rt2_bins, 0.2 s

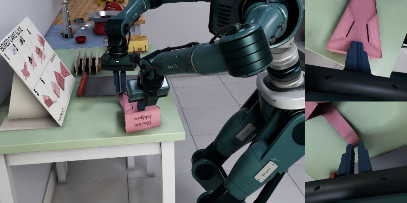R 458 -42 49, 0 0 -100, 99 -15 0, 9. L 380 169 77, 22 -59 -78, -93 -35 0, 0. Base. Camera 321 1264 555, 2 -92 -39, -100 -1 -4

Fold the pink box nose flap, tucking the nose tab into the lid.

0 128 129 135 128 128 56 199 128 128 128 128 128 128 244 128 128 128
